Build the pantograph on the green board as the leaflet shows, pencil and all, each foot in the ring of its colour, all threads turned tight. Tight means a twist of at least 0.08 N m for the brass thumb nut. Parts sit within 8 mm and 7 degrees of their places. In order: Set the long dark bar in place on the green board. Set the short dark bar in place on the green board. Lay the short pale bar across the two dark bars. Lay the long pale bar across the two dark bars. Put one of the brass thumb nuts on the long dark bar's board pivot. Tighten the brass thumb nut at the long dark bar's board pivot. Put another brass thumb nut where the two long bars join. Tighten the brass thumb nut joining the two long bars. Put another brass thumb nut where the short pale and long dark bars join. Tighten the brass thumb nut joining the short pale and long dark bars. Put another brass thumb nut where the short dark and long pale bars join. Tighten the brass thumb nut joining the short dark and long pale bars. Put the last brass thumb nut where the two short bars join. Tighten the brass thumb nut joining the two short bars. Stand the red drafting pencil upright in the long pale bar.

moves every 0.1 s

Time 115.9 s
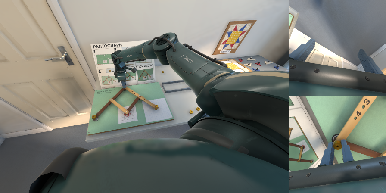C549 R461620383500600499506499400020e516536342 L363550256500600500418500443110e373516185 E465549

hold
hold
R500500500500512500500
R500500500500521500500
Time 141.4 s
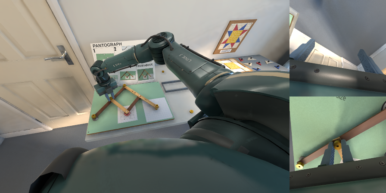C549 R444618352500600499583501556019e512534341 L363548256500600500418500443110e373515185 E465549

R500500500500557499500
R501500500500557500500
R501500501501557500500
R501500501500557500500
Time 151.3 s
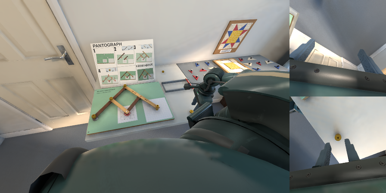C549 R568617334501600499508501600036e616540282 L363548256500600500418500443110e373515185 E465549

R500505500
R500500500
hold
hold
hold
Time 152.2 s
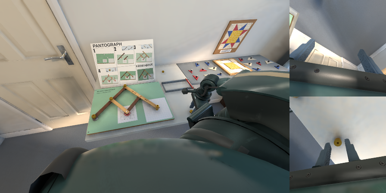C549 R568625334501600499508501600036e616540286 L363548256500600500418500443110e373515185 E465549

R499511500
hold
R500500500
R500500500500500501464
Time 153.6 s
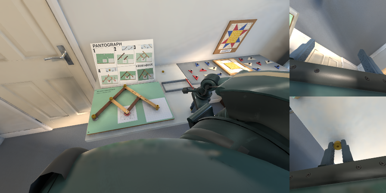C549 R568621334500600499508501600019e616539284 L363548256500600500418500443110e373515185 E465549

R491457503499490499500
R477470508500476500500
R463487512500462500500
R453496515500453500500
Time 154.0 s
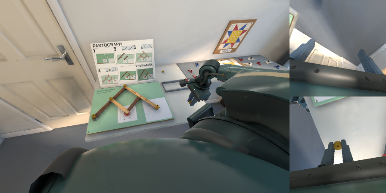C549 R559608338501600499475501597019e614538291 L363548256500600500418500443110e373515186 E465549

R449498517500448500500
R448499517500447500500
R448499516500447501500
R448499516500447501500e463494549
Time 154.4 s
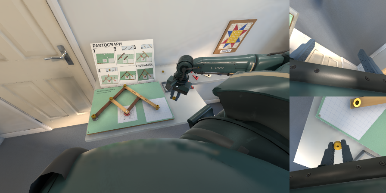C549 R536607345501600499413501550019e602535316 L363548256500600500418500443110e373515185 E465549

R448499517500447500500e458491545 Le500499500
R449499517500446500500e454490541
R449498517500446501500e453493535
R448498517500446501500e452493530
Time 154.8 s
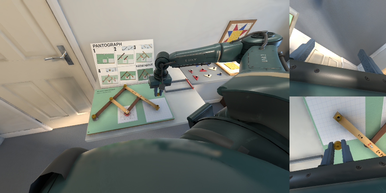C549 R516608351501600499402501481019e582531334 L363549256500600500418500443110e373515185 E465549

R449499516500448501500
R453499515500452500500
R460500513500458500500
R472505509501470501500
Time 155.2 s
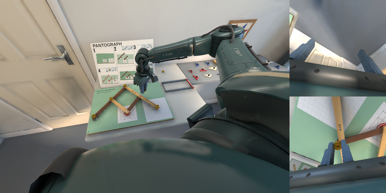C549 R493607359501600498447499415019e562530343 L363548256500600500418500443110e373515185 E465549

R484510505501482501500
R494508503500492500500
R498502501
hold
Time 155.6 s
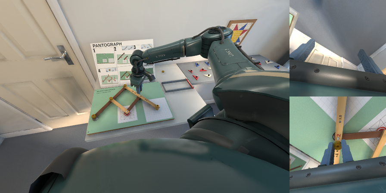C549 R489610360501600498462499408019e557531344 L363548256500600500418500443110e373515185 E465549

hold
R501504500
R500509499
R500511499
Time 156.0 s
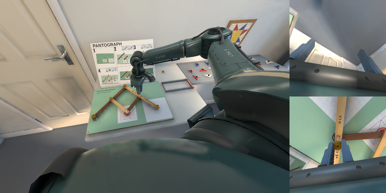C549 R489612360501600498461499408019e557532344 L363548256500600500418500443110e373515185 E465549

R500510500
R500508500
R500505500
R500502500
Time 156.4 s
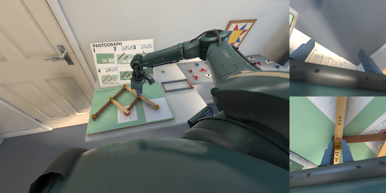C549 R489615360501600498461499408019e556534344 L363548256500600500418500443110e373515185 E465549

hold
R500500500
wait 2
R500502500
R500504500
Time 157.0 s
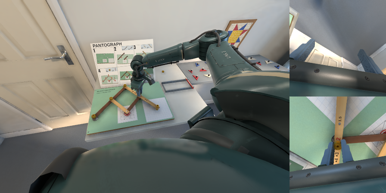C549 R489616360501600498461499408019e556534344 L363548256500600500418500443110e373515185 E465549

R500506500
R500505500
R500503500
hold
hold
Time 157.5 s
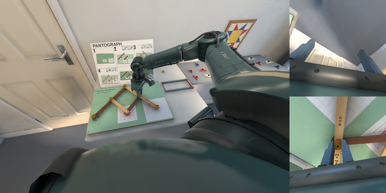C549 R489617360501600499461499408019e556535345 L363548256500600500418500443110e373515185 E465549

R500501500500523500500e500498500
R499501500500546500500
R499501500500555500500
R499501500500556500500
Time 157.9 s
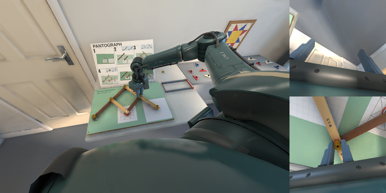C549 R488618360501600499419500441019e556535345 L363549256500600500418500443110e373515185 E465549

R499501500501556500500e501498500
R499501500501556500500
R499501501500556500500
R500501501500556500500
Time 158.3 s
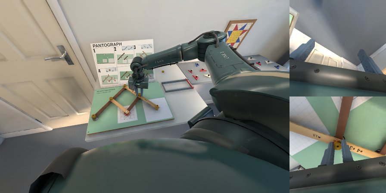C549 R488618360501600499402501521019e556535345 L363548256500600500418500443110e373515185 E465549

R500501501500557500500e500499500
R500501501500557500500
R500501501501557500500
R500501501501556500500
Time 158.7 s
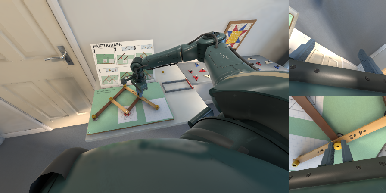C549 R488618360501600499452501588019e556535345 L363549256500600500418500443110e373515185 E465549

R500501501500556500500
R499501501500557500500e500500500
R499501501500557500500
R499501501500556500500
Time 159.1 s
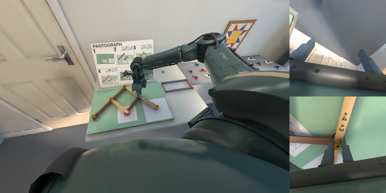C549 R488618360500600499534501594019e556536345 L363549256500600500418500443110e373515185 E465549

R500501501500556500500e500499500
R500501501500556500500
R500501501500556500500
R500501501500556500500
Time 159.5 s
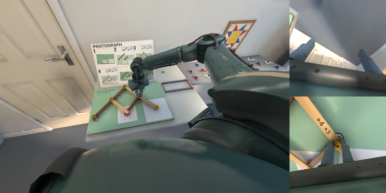C549 R488619360500600499593500538019e556537345 L363549256500600500418500443110e373515185 E465549

R500501501500557500500e500499500
R499501501500557500500
R499501501500556499500
R499501501500556500500
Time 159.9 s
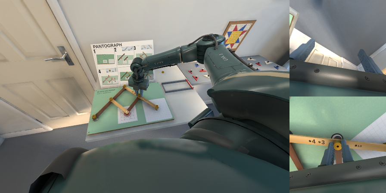C549 R488619361501600499590499456019e555537345 L363550256500600500418500443110e373516185 E465549

R499501501500556500500e501500500
R500501500500553500500
R500500500500533500500
R500501500500512500500
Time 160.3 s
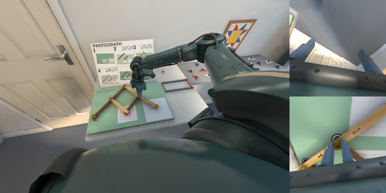C549 R488618361500600499540499408019e556536345 L363548256500600500418500443110e373515185 E465549

hold
hold
R500501500500499500510
hold
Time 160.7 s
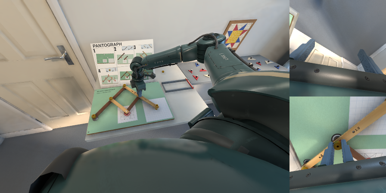C549 R488618361500600499538499408024e556536345 L363548256500600500418500443110e373515185 E465549

R500500500
hold
R500499500500496500500
R500499501500477500500
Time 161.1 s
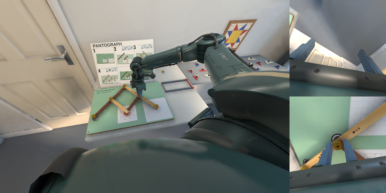C549 R488618361501600499541499409029e556536345 L363548256500600500418500443110e373515185 E465549

R500499501500455500500
R500500500500445500500e500498500
R500500500500443500500
R499500500500443500500
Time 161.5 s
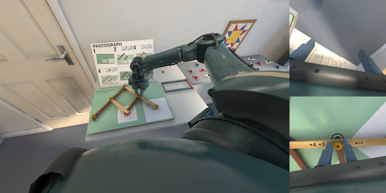C549 R488618361500600499592499461029e555536345 L363549256500600500418500443110e373515185 E465549

R500500500500443500500
R500500500500443500500e500498500
R500500500500443500500
R500500500500443500500
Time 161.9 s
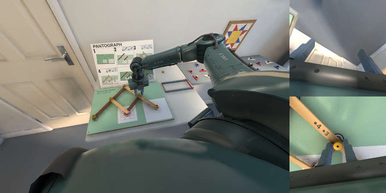C549 R488618361500600499590500544029e555536345 L363549256500600500418500443110e373515185 E465549

R500500500500443500500
R500500500500444500500e498497501
R500500500500443500500
R500499500500443500500
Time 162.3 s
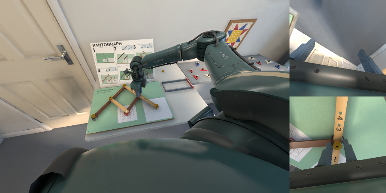C549 R488617361501600499526501597029e555534345 L363548256500600500418500443110e373515185 E465549

R500499500500443500500
R500501500499443500500
R500501500499443500500e500497500
R500500500500443500500
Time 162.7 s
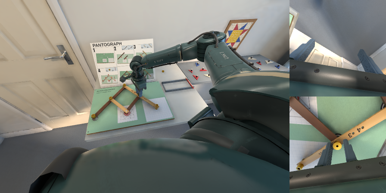C549 R488617361500600499453501588029e555534345 L363548256500600500418500443110e373515185 E465549

R500500500500443500500
R500501499500443500500
R500500500500443500500
R500499500500444500500e500498500
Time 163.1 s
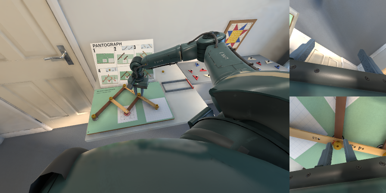C549 R488618361501600499401501512029e555535345 L363548256500600500418500443110e373515185 E465549

R500500500500447500500
R500500500500467500500
R500500500500488500500
hold
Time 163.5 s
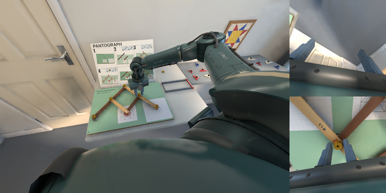C549 R488618361501600499408500462029e555535345 L363549256500600500418500443110e373515185 E465549

hold
R500500500500500500472
hold
hold
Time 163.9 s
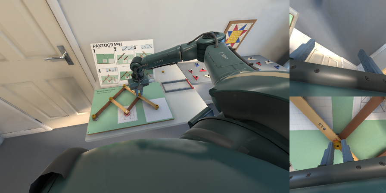C549 R488618361501600499408500461019e555535345 L363549256500600500418500443110e373515185 E465549

hold
R500500500500504500500
R500500500500524500500
R500500500500546500500e500499500
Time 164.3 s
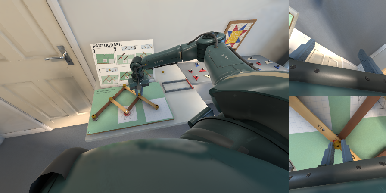C549 R488618361501600499405500468019e555535345 L363549256500600500418500443110e373515185 E465549

R500500500500555500500
R500500501500557500500
R500500500500557500500e500500500 Le500501500
R500500500500557500500
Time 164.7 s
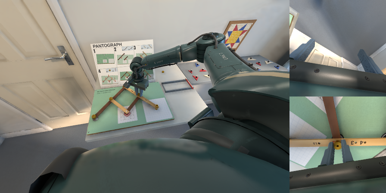C549 R488618361501600499412501547019e555536345 L363549256500600500418500443110e373515185 E465549

R500500500500557500500
R500500500500557500500e501498500
R500500500500557500500
R500500500500556500500
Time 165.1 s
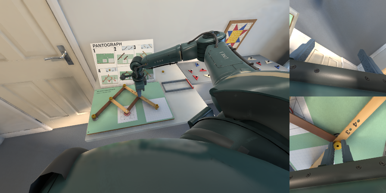C549 R488618361500600499478501598019e555535345 L363548256500600500418500443110e373515185 E465549

R500500500500557500500
R500500500500557500500
R500500500500557500500e500500500
R500500500500557500500
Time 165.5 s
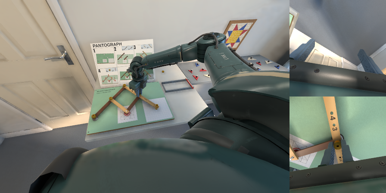C549 R488618361500600499567501574019e555536345 L363548256500600500418500443110e373515185 E465549

R500500500500557499500
R500500500500557499500e500499500
R500500500500557500500
R500500500500557500500
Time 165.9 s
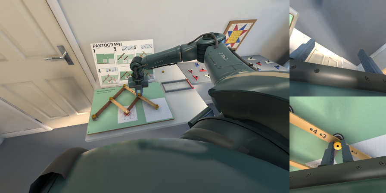C549 R488618361500600499600500498019e555536345 L363549256500600500418500443110e373515185 E465549

R500500500500557500500e500500500
R500500500500557500500
R500500500500557500500
R500500500500554500500
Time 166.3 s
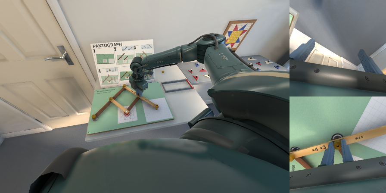C549 R488618361500600499564499423019e556537345 L363549256500600500418500443110e373515185 E465549

R500500500500534500500e500499500
hold
hold
hold
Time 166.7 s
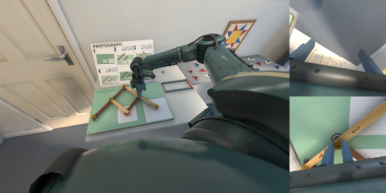C549 R488618361500600499538499408019e556537345 L363549256500600500418500443110e373515185 E465549

R500500500500500500510
hold
hold
hold
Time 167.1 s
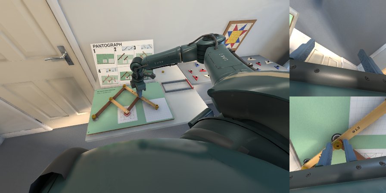C549 R488618361500600499538499408029e556537345 L363549256500600500418500443110e373515185 E465549

R500500500500487500500
R500500500500465500500
R500500500500449500500
R500501500500444500500e497497501
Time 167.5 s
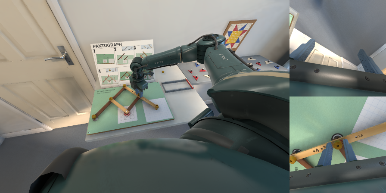C549 R488618361500600499575499434029e556537345 L363549256500600500418500443110e373515185 E465549

R500500500500443500500
R500499500500442500500
R500500500500443500500
R500501500500443500500
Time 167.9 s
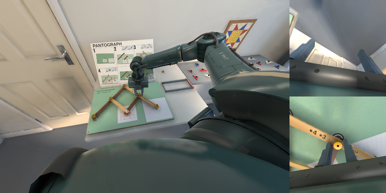C549 R488618361500600499599500513029e555536345 L363548256500600500418500443110e373515185 E465549

R500500500500443500500
R500500500500443500500e500498500
R500500500500443500500
R500500501500443500500
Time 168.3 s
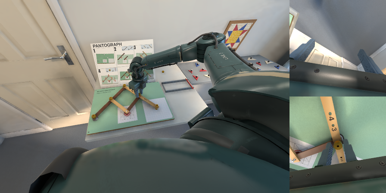C549 R488618361500600499555501583029e555536345 L363549256500600500418500443110e373515185 E465549

R500500500500443500500
R500500500500443500500e500498500
R500500500500443500500
R500500500500443500500
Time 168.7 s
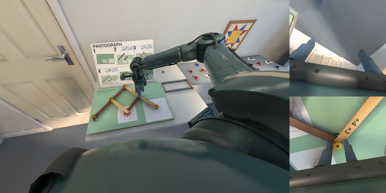C549 R488618361501600499473501596029e555536345 L363549256500600500418500443110e373515185 E465549

R500500500500443500500
R500500500500443500500e499497500 Le500501500
R500500500499443500500
R500500500499443500500
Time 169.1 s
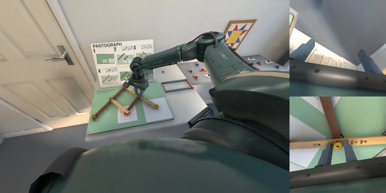C549 R488618361501600499415501552029e555535345 L363549256500600500418500443110e373515185 E465549

R500500500500443500500
R500500500500443500500
R500500500500456500500
R500500500500478500500
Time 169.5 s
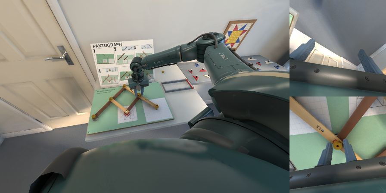C549 R488618361501600499406500466029e555536345 L363549256500600500418500443110e373515185 E465549

hold
hold
R500500500500501500472
hold
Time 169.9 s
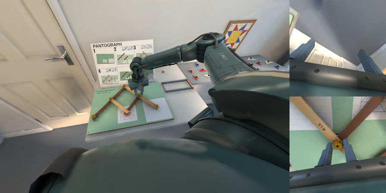C549 R488618361501600499408500462024e555536345 L363549256500600500418500443110e373515185 E465549

hold
hold
R500500500500504500500
R500500500500523500500e499497500 Le500501500
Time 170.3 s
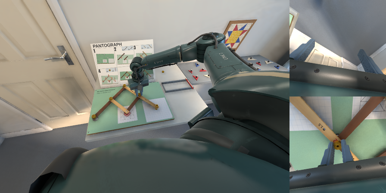C549 R488618361501600499407500464019e555536345 L363549256500600500418500443110e373515185 E465549

R500500500500545500500
R500500500500555500500
R500500500500557500500
R500500500500557500500e500500500
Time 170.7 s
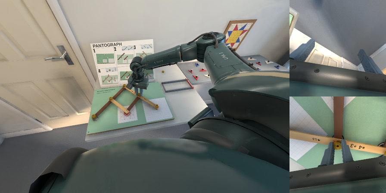C549 R488618361501600499407501537019e555536345 L363549256500600500418500443110e373515185 E465549

R500500500500557500500
R500500500500557500500
R500500500500557500500e500498500
R500500500500557500500
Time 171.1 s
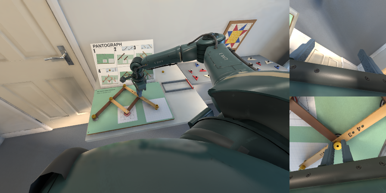C549 R488619361500600499468501595019e555536345 L363549256500600500418500443110e373516185 E465549

R500500500500557500500
R500500500500557500500
R500500500500557500500
R500500500500557500500e498498501
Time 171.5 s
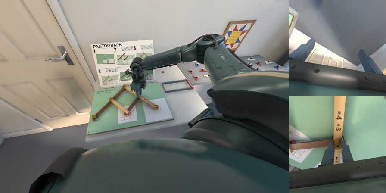C549 R488619361500600499550501586019e555537345 L363549256500600500418500443110e373516185 E465549

R500500500500557499500
R500500500500557499500
R500500500500557500500
R500500500500557500500
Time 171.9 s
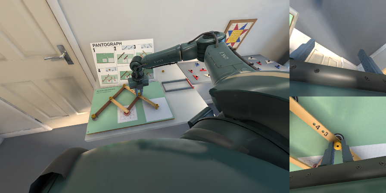C549 R488617361500600499598500519019e555535345 L363548256500600500418500443110e373515186 E465549

R500500500500557500500e500498500
R500500500500557500500
R500500500500557500500
R500500500500557500500
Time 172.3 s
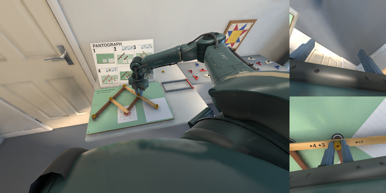C549 R488618361500600499579499438019e555536345 L363548256500600500418500443110e373515185 E465549

R500500500500553500500
R500500500500533500500
R500500500500512500500
hold
